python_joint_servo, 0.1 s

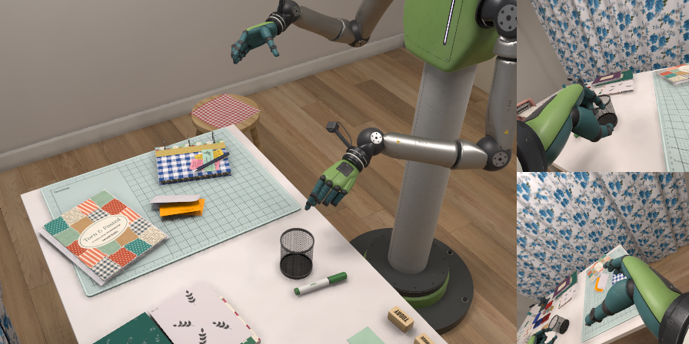R joints -6 29 15 124 59 -47 60, 513 -268 305, 46 84 -28, 87 -49 -2, 96, tips 15 -12 123, 21 106 124, 4 106 125, -13 107 122, -28 104 102. L joints 10 14 -26 101 -36 -54 78, 611 185 120, 59 -6 -80, -71 -51 -48, 20, tips 15 -22 125, 15 -71 126, 7 -43 75, -10 -40 66, -22 -39 60. Camera 1246 1054 1092, -38 -68 -63, -87 49 -1
right.servo_j([-0.111, 0.510, 0.266, 2.158, 1.030, -0.815, 1.040])
right.gripper.move(0.096)
right.move_thumb(0.015, -0.012, 0.123)
right.move_index(0.021, 0.106, 0.124)
right.move_middle(0.004, 0.106, 0.125)
right.move_ring(-0.013, 0.107, 0.122)
right.move_little(-0.028, 0.104, 0.102)
left.servo_j([0.166, 0.251, -0.445, 1.756, -0.622, -0.949, 1.365])
left.gripper.move(0.020)
left.move_thumb(0.015, -0.022, 0.125)
left.move_index(0.015, -0.071, 0.126)
left.move_middle(0.007, -0.043, 0.075)
left.move_ring(-0.010, -0.040, 0.066)
left.move_little(-0.022, -0.039, 0.060)

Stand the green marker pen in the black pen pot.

left.servo_j([0.148, 0.229, -0.367, 1.766, -0.603, -0.997, 1.429])
left.move_ring(-0.011, -0.041, 0.065)
left.move_little(-0.021, -0.039, 0.059)
